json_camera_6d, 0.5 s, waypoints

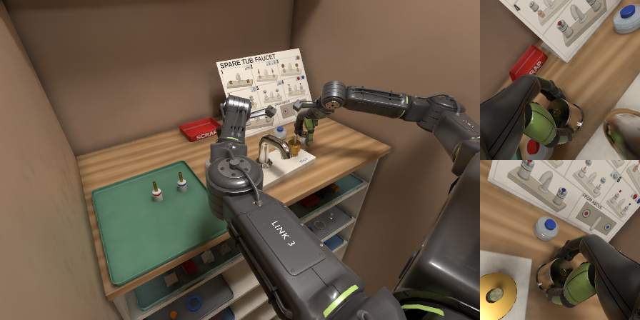R 234 -82 928, 2 82 57, -26 -54 80, 48, tips 15 13 125, 24 75 125, 6 76 125, -10 43 56, -22 42 51. L -16 -28 853, 2 82 57, 27 54 -80, 47, tips 15 -14 124, 24 -75 125, 6 -77 125, -10 -42 56, -22 -42 51. Base. Camera 505, -1 -82 -57
{"right": {"position": [0.234, -0.082, 0.928], "rotation": [-0.964, 0.167, -0.206, -0.264, -0.544, 0.796], "gripper": 0.048, "thumb": [0.015, 0.013, 0.125], "index": [0.024, 0.075, 0.125], "middle": [0.006, 0.076, 0.125], "ring": [-0.010, 0.043, 0.056], "little": [-0.022, 0.042, 0.051]}, "left": {"position": [-0.016, -0.028, 0.853], "rotation": [0.964, -0.169, 0.206, 0.265, 0.540, -0.798], "gripper": 0.047, "thumb": [0.015, -0.014, 0.124], "index": [0.024, -0.075, 0.125], "middle": [0.006, -0.077, 0.125], "ring": [-0.010, -0.042, 0.056], "little": [-0.022, -0.042, 0.051]}, "base": [0.000, 0.000, 0.000]}

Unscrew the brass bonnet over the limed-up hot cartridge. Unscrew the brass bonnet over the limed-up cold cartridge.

{"right": {"position": [0.231, -0.128, 0.894], "rotation": [-0.986, 0.106, -0.126, -0.164, -0.563, 0.810], "gripper": 0.067, "thumb": [0.015, 0.006, 0.125], "index": [0.024, 0.088, 0.125], "middle": [0.006, 0.088, 0.125], "ring": [-0.010, 0.041, 0.061], "little": [-0.022, 0.040, 0.055]}, "left": {"position": [-0.015, -0.080, 0.805], "rotation": [0.999, -0.040, 0.021, 0.040, 0.561, -0.827], "gripper": 0.068, "thumb": [0.015, -0.005, 0.124], "index": [0.024, -0.088, 0.125], "middle": [0.006, -0.088, 0.125], "ring": [-0.010, -0.041, 0.062], "little": [-0.021, -0.039, 0.058]}, "base": [0.000, 0.000, 0.000]}
